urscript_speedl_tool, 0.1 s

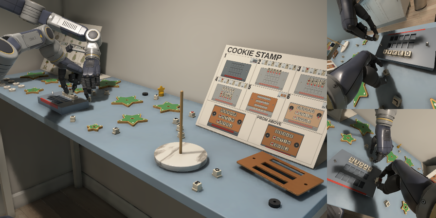R -354 385 1272, -10 100 2, 75 6 66, 4, tips 15 33 124, 17 58 125, 7 45 63, -10 43 56, -22 42 51. L -313 436 1391, 0 100 0, 1 0 100, 21, tips 15 -22 124, 15 -72 125, 6 -43 74, -9 -40 66, -21 -39 60. Base. Camera 473, 0 34 94, 100 0 0

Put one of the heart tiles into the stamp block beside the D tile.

speedl(in_tool([0.259, 0.012, 0.022, 0.06, 0.04, -0.11]), a=5) # right
rq_move(255) # right
set_thumb([0.000, 0.000, 0.000]) # right
set_index([0.000, 0.000, 0.000]) # right
set_middle([0.000, 0.000, 0.000]) # right
set_ring([0.000, 0.000, 0.000]) # right
set_little([0.000, 0.000, 0.000]) # right
speedl(in_tool([0.000, 0.000, 0.000, 0.00, 0.00, 0.00]), a=5) # left
rq_move(200) # left
set_thumb([0.000, 0.000, 0.000]) # left
set_index([0.000, 0.000, 0.000]) # left
set_middle([0.000, 0.000, 0.000]) # left
set_ring([0.000, 0.000, 0.000]) # left
set_little([0.000, 0.000, 0.000]) # left
set_base([0.000, 0.000, 0.00])
